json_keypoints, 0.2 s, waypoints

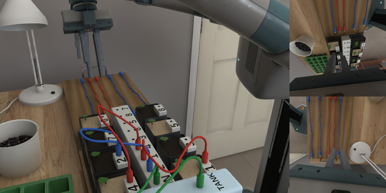R 704 -161 168, 1 12 -99, 98 21 3, 19. L 610 163 225, -14 41 -90, -95 -32 0, 19. Base. Camera 499 880 520, -3 -89 -46, -100 3 -1
{"right": {"points": [702.7, -175.0, 287.2, 684.7, -164.6, 167.4, 722.4, -156.7, 168.6]}, "left": {"points": [627.3, 113.5, 332.7, 591.7, 156.8, 224.9, 628.2, 169.2, 224.7]}, "base": [0.0, 0.0, 0.000]}

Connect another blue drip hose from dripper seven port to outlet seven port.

{"right": {"points": [732.8, -224.0, 279.4, 715.9, -232.2, 159.3, 752.8, -221.0, 159.6]}, "left": {"points": [652.4, 48.4, 217.6, 609.8, 116.0, 126.0, 646.3, 128.2, 126.1]}, "base": [-0.1, -0.2, 0.001]}
